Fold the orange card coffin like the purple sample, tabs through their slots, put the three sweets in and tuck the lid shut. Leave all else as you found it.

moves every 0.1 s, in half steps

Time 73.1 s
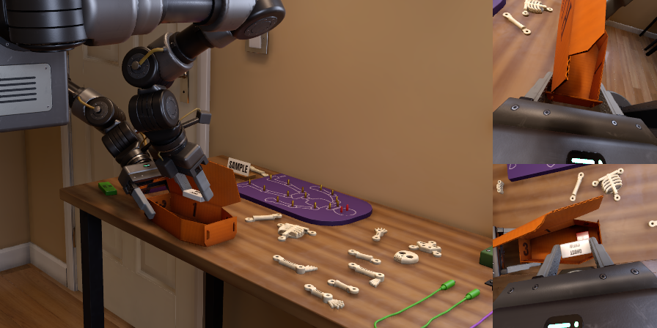C516 R478610577536585538573500432054e503512543 L462628598556557440427500431078e371559660

R421512595496504503500
R432520587
R456542563499502502500
R484564537e483564507
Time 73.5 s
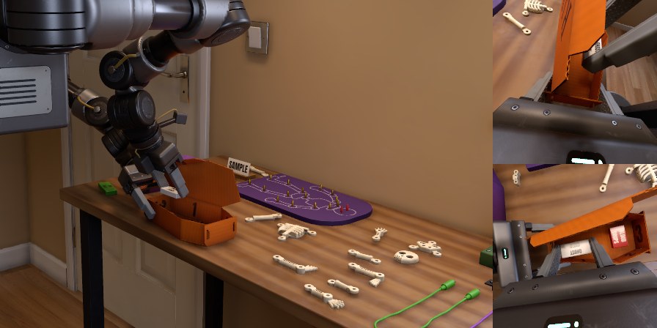C516 R466614592535586535571499430054e488517554 L462628598556557440427500431078e371559660

R503572517e502572492
R508568506e508572484
R508556502e512566479
R506544501e509552482
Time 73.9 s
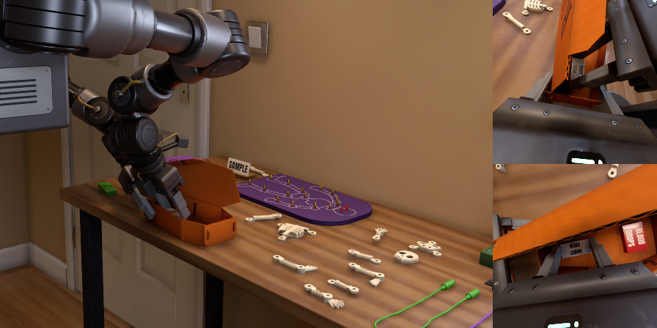C516 R467628595535587535571500430054e489531552 L462628598556557440427500431078e371559660

R502526501
R500510500
hold
hold
R500502500500500500508 L501502498500500500517
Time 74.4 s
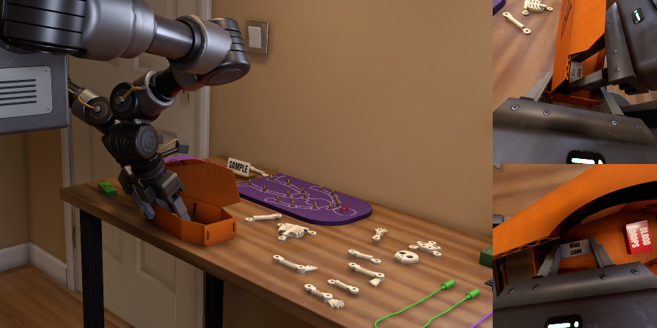C516 R467630595536586536571500430054e489535551 L462628598556557440427500431078e371559660

hold
hold
L502498501
hold
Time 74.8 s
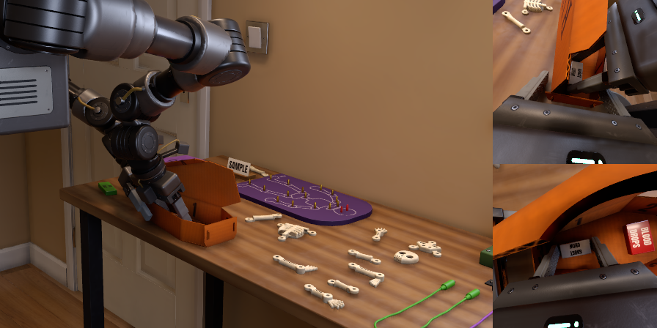C516 R467631595535586536571500430062e489535551 L462629598556557440427500431095e371560660

R500498500
R499484497 L488490512
R494456495 L467476537
R493424488500498500500e509438509 L448458557
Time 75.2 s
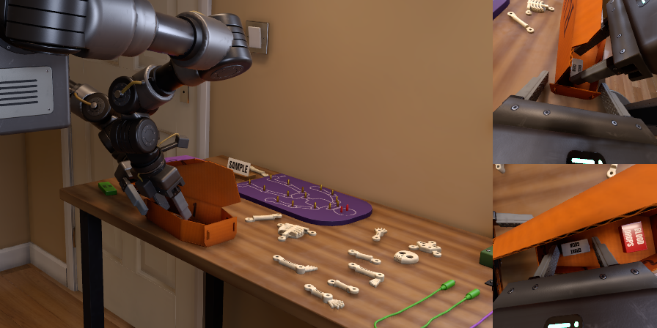C516 R467625594535586536571500430062e490532551 L459626602556558440427500431095e368557661

R493398479500492500500e504398511 L438440564
R511402459500478500500e538392485 L436428564500502500500
R537432431503458499500e593436427 L436424569503506504500
R560464411503444499500e643488365 L436438573508510506500
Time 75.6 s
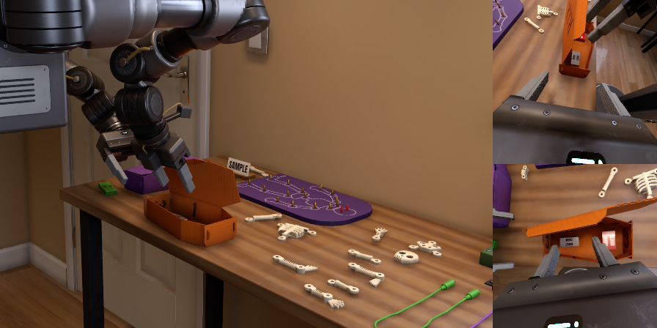C516 R470609585528586543584500445062e498515547 L445612616555559440426500433095e353545667

R567480408502440501500e654514319 L436460578513516511500
R564486413502440501500e641524286 L432484581516518512500
R558486417503442499500 L431492584516520512500
R555482418504442500500 L426492589516520512500
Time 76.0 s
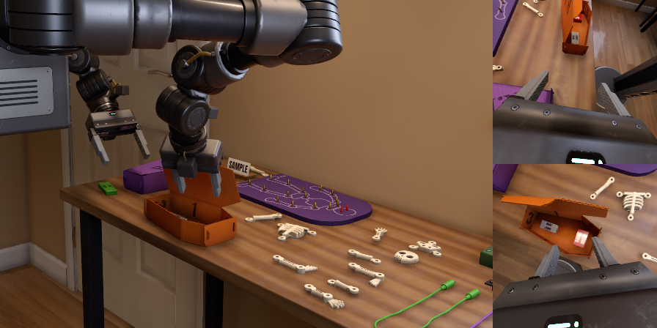C516 R482606567509585551598500482062e524519509 L432608632543569441418501442095e345533670

R556482411504440500500 L423492592516520512500
R564482404504434500500 L418494596518522513500
R558484412504442500500 L425516591518522513500
R533490449504466500500 L446554567513516511500
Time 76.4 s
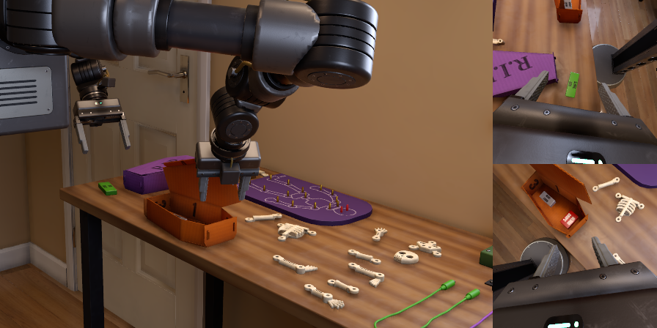C516 R493602550489584553598500521062e530521465 L418608650530578445411501454095e342526671

L467574540508510506500
R500500504500498500500 L484554519
R500500504
hold
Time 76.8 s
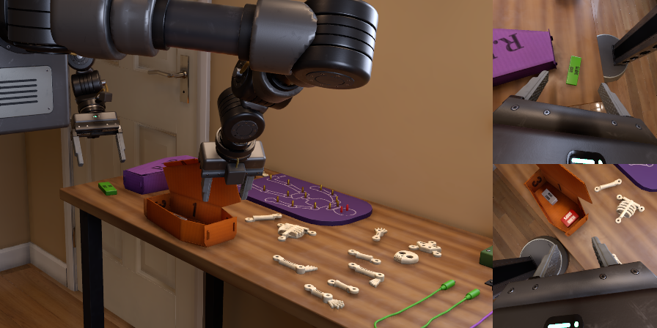C516 R493602550488584553597500523062e529521461 L415617654527579445410500456095e345529671

hold
L501500498
hold
hold
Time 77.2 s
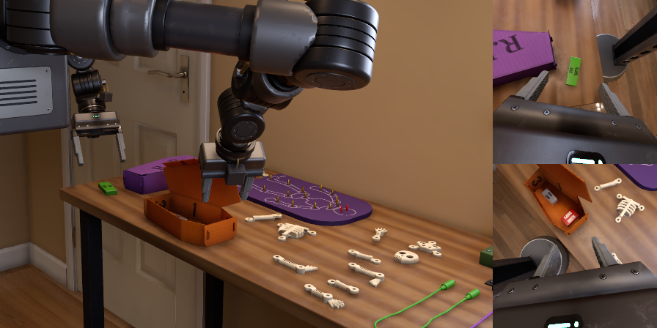C516 R494602550488584553597500523062e529521461 L415617653527580446410500456095e345529671

R499500502
R500500500
hold
hold
hold
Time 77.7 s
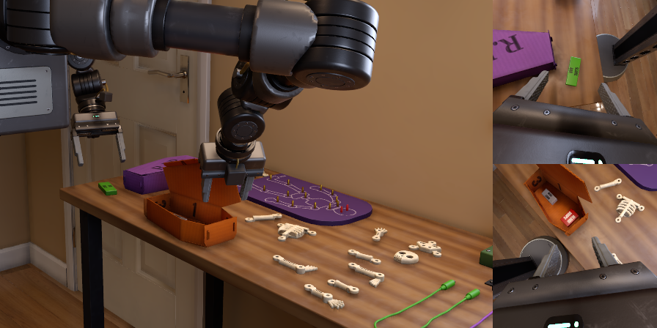C516 R494602550488584553597500523062e529521461 L415617653527580446410500456095e345529671

L507524486500498500460
L515544469500498500460
L518554462499498502460
L517546470500498500462
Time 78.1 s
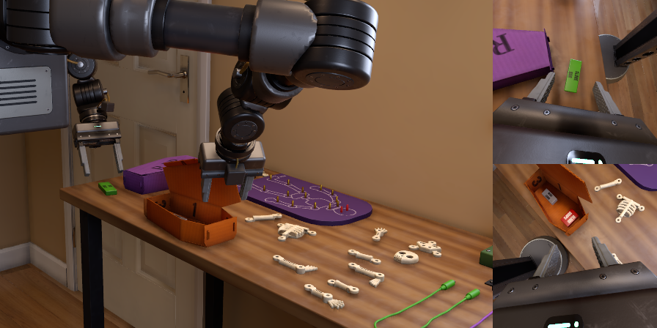C516 R493602550488584553597500523062e529521461 L417624649527580446411500455066e348533671

L514540476
L510532478
L507520486502500501500
hold
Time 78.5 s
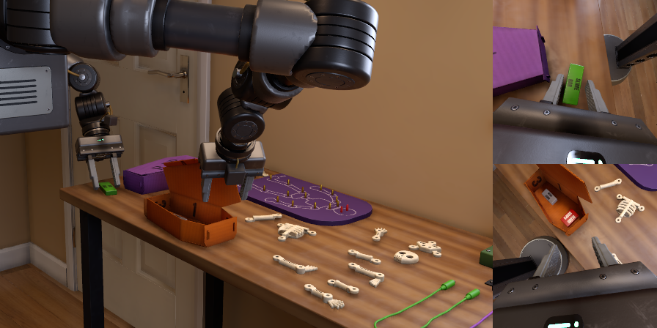C516 R493602550488584553597500523062e529521461 L419631644527580446411500455042e351537670

L500500500
hold
hold
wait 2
L498498499
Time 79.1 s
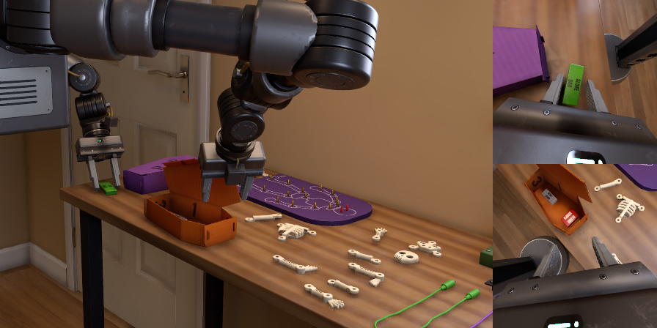C516 R494602550488584553597500523062e529521461 L419631644527580446411500455042e351537670

hold
R500500500
hold
hold
L501500498500500500497
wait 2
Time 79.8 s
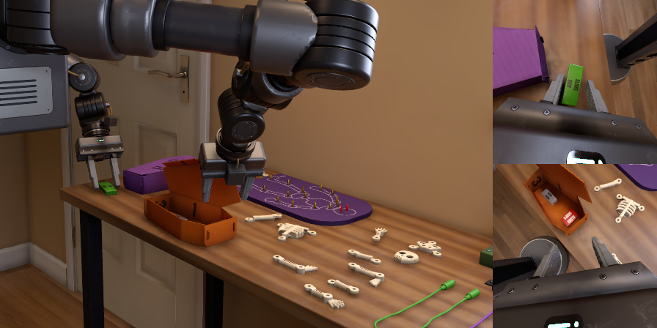C516 R494602550488584553597500523062e529521461 L419630644527580446411500455039e350537670

L500500500500500500497
hold
L500500500500500500497
hold
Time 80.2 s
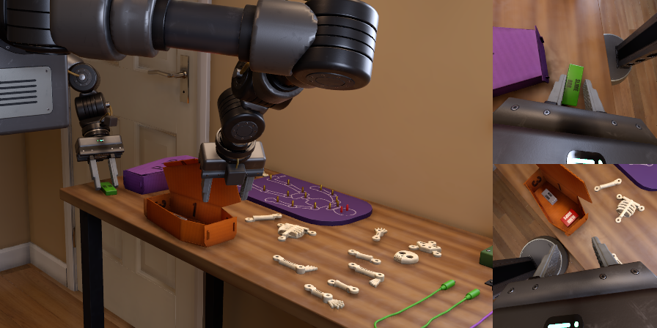C516 R494602550488584553597500523062e529521461 L419631644527580446411500455033e350537670

L498500499500500500497
hold
L500500500500500500497
hold
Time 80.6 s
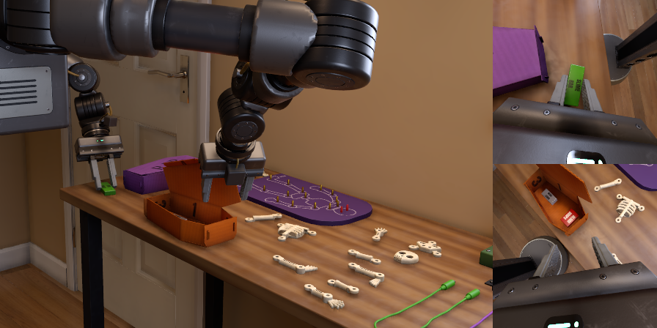C516 R494602550488584553597500523062e529521461 L419631644527580446411500455028e350537670

L500500500500500500497
hold
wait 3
L500448500
L504398495500498500500e470446508
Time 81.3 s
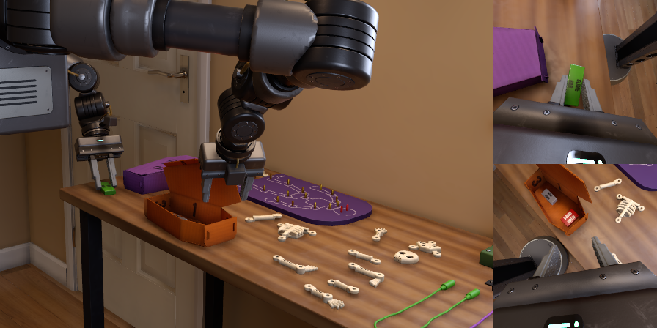C516 R494603550488584553597500523062e529521461 L419628644527580446411499455027e349536670

L519378474500486500500e461442508
L535404441500472500500e470466503
L555446413501456503500e485496499
L568478400502446501500
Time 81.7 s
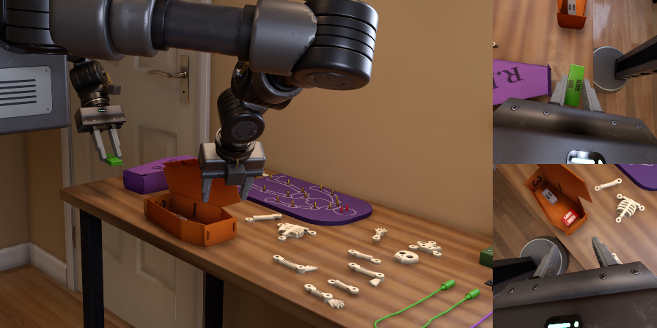C516 R493602550488584553597499523062e529521461 L425609635535581453420500440027e344528671

L573500391499442502500
L571504390500442500500
L572504388500440500500
L570504392502438501500e637548484
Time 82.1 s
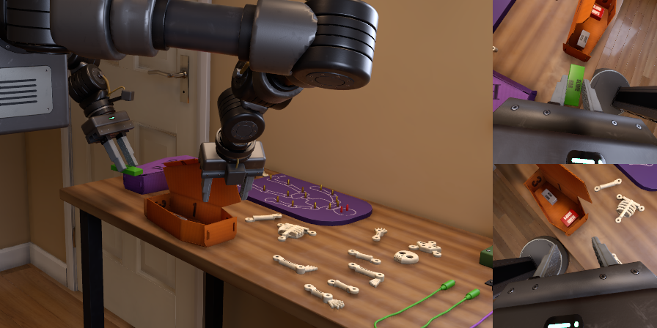C516 R494602550488584553597500523062e529521461 L439609613550582470449499414027e356537670

L564502409501442503500
L557502428501446503500
L551502440499448502500
L545502448500450500500
